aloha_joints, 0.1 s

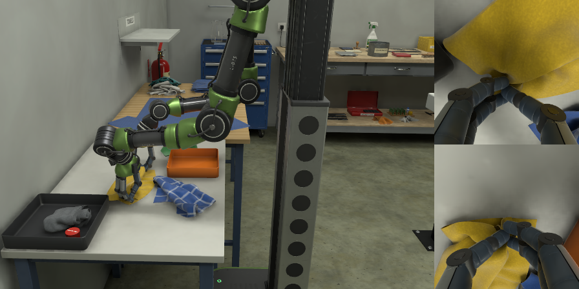R joints -15 -9 95 7 -46 169, 454 -114 28, 0 0 -100, -92 -38 0, 0, tips 0 -5 145, 12 4 146, -12 5 147. L joints -8 8 74 34 -103 60, 461 110 17, 1 0 -100, -63 -78 0, 0, tips 0 2 143, 12 -6 146, -12 -3 146. Torso joints 749. Base. Camera 164 1305 686, 0 -93 -37, -100 -1 1
[-0.131, 0.146, 1.289, 0.596, -1.796, 1.045, 0.00, 0.000, 0.002, 0.143, 0.012, -0.006, 0.146, -0.012, -0.003, 0.146, -0.257, -0.157, 1.655, 0.118, -0.806, 2.956, 0.00, 0.000, -0.005, 0.145, 0.012, 0.004, 0.146, -0.012, 0.005, 0.147, 0.749, 0.000, 0.000, 0.000]

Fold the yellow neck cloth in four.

[-0.123, 0.114, 1.324, 0.591, -1.803, 1.045, 0.00, 0.000, -0.014, 0.134, 0.012, 0.009, 0.139, -0.012, 0.013, 0.138, -0.257, -0.157, 1.655, 0.118, -0.807, 2.957, 0.00, 0.000, 0.014, 0.134, 0.012, -0.012, 0.138, -0.012, -0.012, 0.138, 0.748, 0.000, 0.000, 0.000]
